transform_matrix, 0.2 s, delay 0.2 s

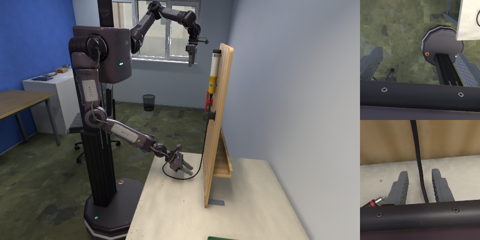R 578 -163 62, 82 9 -56, 11 -99 0, 35. L 464 327 562, 0 0 -100, 0 -100 0, 110. Base. Camera 652 -982 760, -16 89 -43, 98 21 6
right matrix: 0.555 0.113 0.824 0.578 0.067 -0.994 0.091 -0.163 0.829 0.005 -0.559 0.062; gripper: 0.035
left matrix: 1.000 0.000 -0.001 0.464 0.000 -1.000 -0.001 0.327 -0.001 0.001 -1.000 0.562; gripper: 0.110
base: 0.000 0.000 0.000

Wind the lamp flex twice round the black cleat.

right matrix: 0.558 0.113 0.822 0.610 0.067 -0.994 0.091 -0.159 0.827 0.004 -0.562 0.040
left matrix: 1.000 0.000 -0.001 0.464 0.000 -1.000 -0.001 0.327 -0.001 0.001 -1.000 0.561
